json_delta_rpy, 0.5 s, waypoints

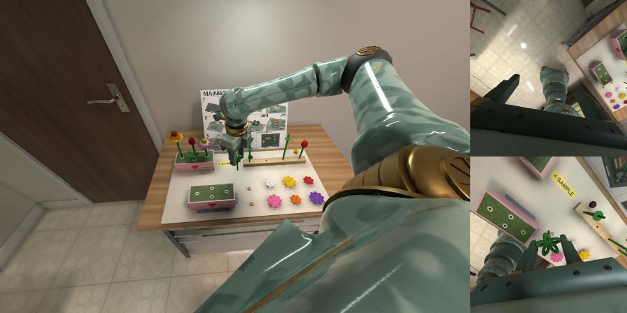R 415 -322 181, -1 -3 -100, 31 -95 2, 45. L 454 190 446, 0 0 -100, 0 -100 0, 110. Base. Camera 115 -53 611, 52 -45 -73, -65 -76 0

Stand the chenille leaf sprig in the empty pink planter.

{"right": {"position": {"x": -1.1, "y": 124.6, "z": -9.9}, "rotation": {"roll": 0.8, "pitch": 0.1, "yaw": 0.0}, "grip": 0.38}, "left": {"position": {"x": 0.0, "y": 0.1, "z": -0.8}}, "base": {"forward": 0.1, "left": 0.1, "turn_left": 0.0}}
